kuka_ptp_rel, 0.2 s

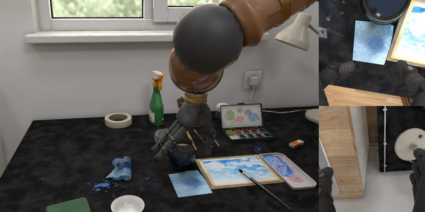R joints 50 23 61 16 -113 -102, 662 -451 300, 0 0 -100, 0 100 0, 126, tips 0 -75 145, 23 74 147, 0 74 147, -23 74 147. L joints -28 61 111 52 -74 117, 328 474 102, 0 2 -100, 14 -99 -2, 65, tips 0 50 145, 23 -100 131, 0 -33 134, -23 -103 129. Torso joints 856. Camera -406 691 512, 93 -16 -34, -16 -99 1

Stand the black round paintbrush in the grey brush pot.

R: PTP_REL {A1 -0.06, A2 0.07, A3 0.04, A4 0.08, A5 0.00, A6 0.01}
L: PTP_REL {A1 2.33, A2 -10.39, A3 4.67, A4 -9.27, A5 -8.86, A6 2.53}
L: GRIP(47.9)
L: SET_thumb({thumb_x 0.0, thumb_y -5.2, thumb_z -6.1})
L: SET_middle({middle_x 0.0, middle_y 6.2, middle_z 1.0})
